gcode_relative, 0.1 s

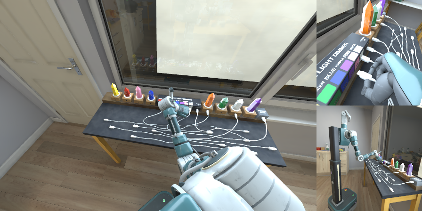R 440 -471 60, 31 -29 -90, -68 -73 0, 5, tips 20 33 107, 18 60 109, 6 45 63, -10 42 56, -22 42 51. Base. Head -35 48. Camera 118 -49 693, 55 -38 -75, -57 -82 0

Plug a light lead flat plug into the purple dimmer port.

G91 G1 X0.9 Y-0.8 Z-0.6 A0.0 B0.0 C0.0 S0.0
